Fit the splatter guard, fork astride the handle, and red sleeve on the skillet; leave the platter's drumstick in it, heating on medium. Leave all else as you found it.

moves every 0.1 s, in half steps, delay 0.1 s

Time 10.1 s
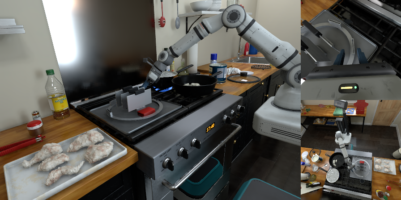C521 R481582504435576502503500600039e596491478

hold
R500498500
hold
R498500501500500500488
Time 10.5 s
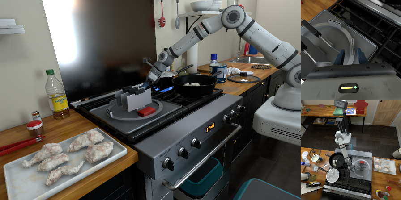C521 R481582504434575502503500600039e596491478

R495508502
R489518505
R480530509
R474536510
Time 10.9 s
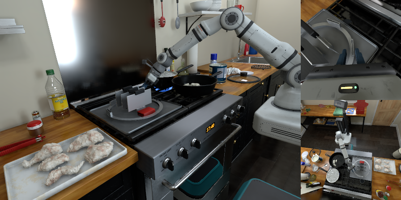C521 R479583504434576502503500600027e595493479

R473536508
R477528504
R485518500
R491512500
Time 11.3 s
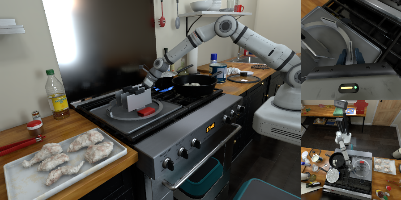C521 R473591506435576502503500600027e589500480

hold
hold
R502500499500498500473
hold
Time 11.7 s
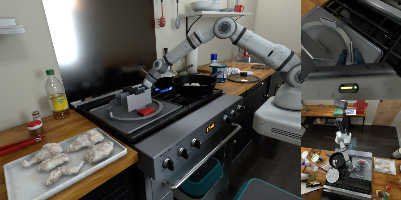C521 R473592506434575502503500600027e588502481

R501500502500500500500
hold
hold
hold
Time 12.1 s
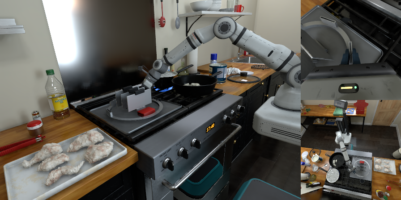C521 R473592506435576502503500600010e588502481

hold
hold
R500490500
R500476500
